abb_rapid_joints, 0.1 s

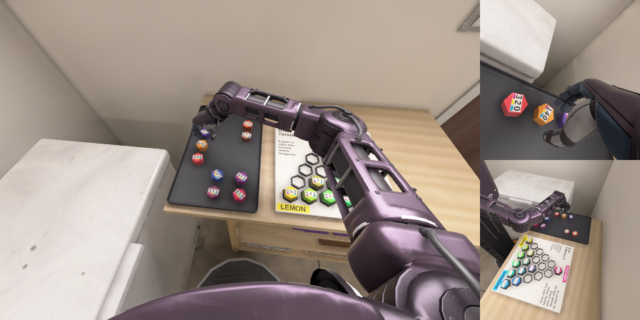R joints 75 17 -82 79 74 -53 2, 555 78 923, -1 0 -100, 51 86 0, 41, tips 12 12 105, 20 66 106, 5 65 105, -8 34 56, -18 33 50. Torso joints 675. Base. Camera 124 -7 1385, 57 -5 -82, -8 -100 0
MoveAbsJ [74.7,17.0,-82.4,78.6,74.2,-53.3,1.9], vmax, fine, tool0;
g_MoveTo 40.6;
Set_thumb [12.4,12.3,104.7];
Set_index [20.0,65.5,105.6];
Set_middle [5.1,65.5,105.2];
Set_ring [-8.0,33.9,55.6];
Set_little [-17.8,32.6,49.9];
Set_torso [674.9];
Set_base [0.0,0.0,0.0];

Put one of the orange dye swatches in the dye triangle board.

MoveAbsJ [73.4,12.5,-82.7,72.5,72.5,-51.4,1.4], vmax, fine, tool0;
Set_index [20.0,65.7,105.7];
Set_middle [5.1,65.2,105.4];
Set_ring [-8.0,33.9,55.3];
Set_little [-17.6,32.7,49.8];
